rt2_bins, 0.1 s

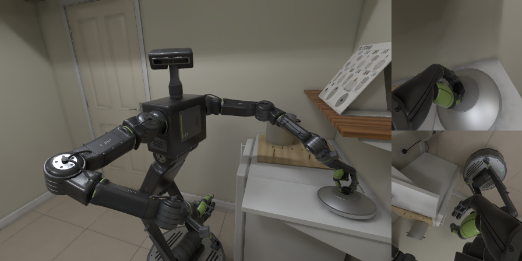R 331 -209 974, 4 100 6, -12 6 -99, 17, tips 15 31 124, 23 63 125, 6 63 125, -10 40 66, -21 39 60. L 734 211 916, 21 -20 -96, -84 -54 -8, 17, tips 14 -31 124, 23 -64 125, 6 -61 123, -10 -40 62, -21 -39 56. Base. Camera 636 -701 1450, -55 76 -34, 82 57 -4

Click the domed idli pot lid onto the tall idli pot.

0 128 128 128 128 128 128 211 128 128 128 128 128 128 128 128 128 128 128 128 128 128 128 128 128 133 128 128 128 251 128 128 128 128 128 128 128 128 128 128 128 127 128 128 127 128 128 128
